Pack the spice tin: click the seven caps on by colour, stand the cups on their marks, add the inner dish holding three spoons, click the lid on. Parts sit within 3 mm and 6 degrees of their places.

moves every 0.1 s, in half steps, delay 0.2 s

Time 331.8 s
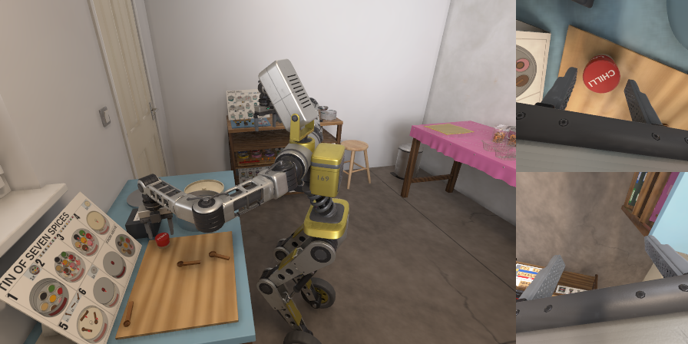C526 R509613617500600500419500441110e572589634 L406667455501600500596499528066e463614413

hold
hold
L500500500498500501469
hold
hold
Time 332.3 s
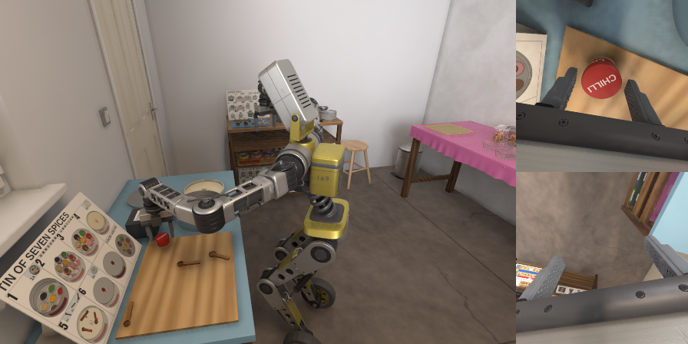C526 R509613617500600500419500441110e572589634 L405669455500600500596500528066e463615413

hold
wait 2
L503474510500502500500
L508448525e495478504
L516432544500504500500
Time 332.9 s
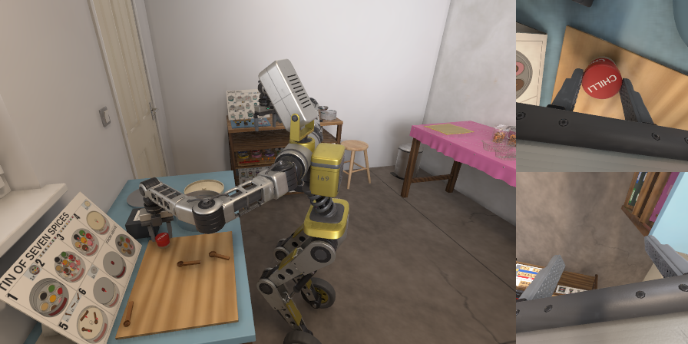C526 R509613617500600500419500441110e572589634 L406669455500600499596500527051e463614413

L523428559
L527434569500504500500
L529444578502506499500
L530458585502506499500
